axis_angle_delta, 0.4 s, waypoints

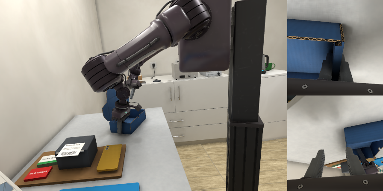R 536 -204 931, 2 68 -73, -99 10 6, 39. L 449 79 839, 21 1 -98, 0 100 1, 9. Base. Camera -4 777 1227, 39 -89 -26, -92 -37 -10

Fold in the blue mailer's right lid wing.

right position: 1.3 3.1 0.0; rotation: 0.26 -0.55 0.80 7.0; gripper: 3.8
left position: -0.1 0.0 -0.8; rotation: 0.71 0.70 0.05 0.7; gripper: 0.0
